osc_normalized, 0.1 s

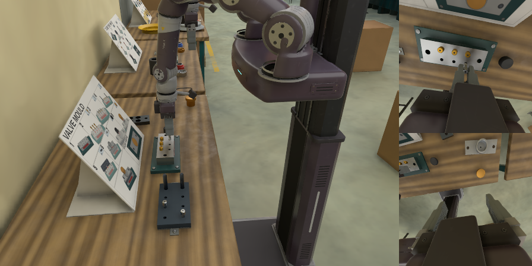R 276 -308 317, 0 0 -100, 0 -100 0, 94. L 377 -26 83, 0 0 -100, -2 -100 0, 12. Base. Camera 337 967 658, -6 -86 -51, -100 8 -2

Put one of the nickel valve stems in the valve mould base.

[0.000, 0.000, 0.000, 0.000, 0.000, 0.000, -1.00, 0.000, 0.001, -0.015, 0.000, 0.000, 0.000, 1.00, 0.000, 0.000, 0.000]
